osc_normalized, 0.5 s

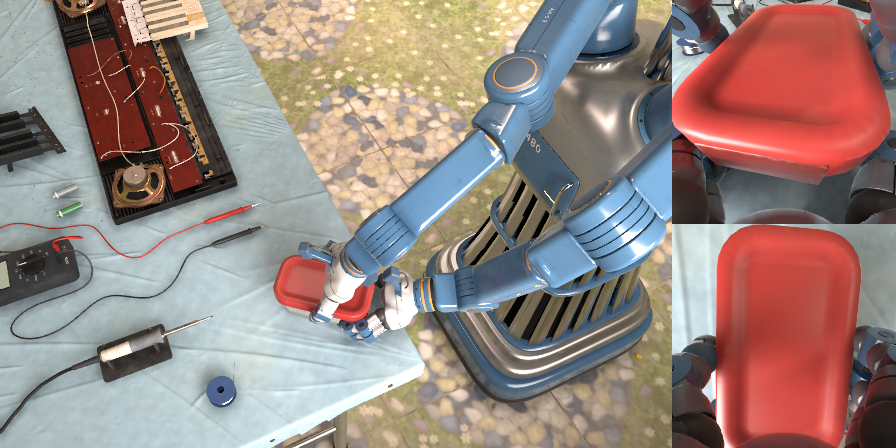R 658 53 74, 33 -27 -90, -63 -77 0, 91, tips 0 -56 116, 15 58 118, -15 58 117. L 620 82 28, 84 -43 -31, -46 -89 0, 71, tips 0 47 116, 16 -47 117, -15 -44 117. Camera 864 555 1080, -23 -51 -83, -91 42 -1

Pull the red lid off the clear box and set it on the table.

[0.024, -0.020, 0.155, 0.000, 0.000, 0.000, -0.34, 0.000, 0.000, 0.000, 0.000, 0.000, 0.000, 0.001, -0.006, 0.000, 0.000, 0.000, 0.000, 0.000, 0.000, 0.000, 0.03, 0.000, 0.000, 0.000, 0.000, 0.000, 0.000, 0.000, 0.000, 0.000]
